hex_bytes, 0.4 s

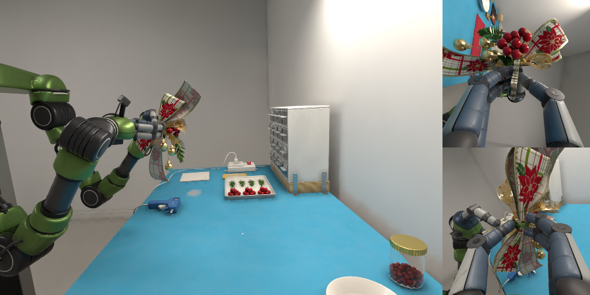R -198 47 714, 61 8 79, 73 31 -60, 12, tips 0 -11 145, 12 21 148, -12 15 144. L -215 48 765, 41 5 -91, 10 -99 -1, 1, tips 0 8 144, 12 -10 146, -12 -10 147. Camera 364, -1 17 99, 100 6 0

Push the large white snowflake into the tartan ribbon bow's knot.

800800800800800800DE08008008008007F37FC80074F7EB800800800800800800FFF800800800800800800800800800
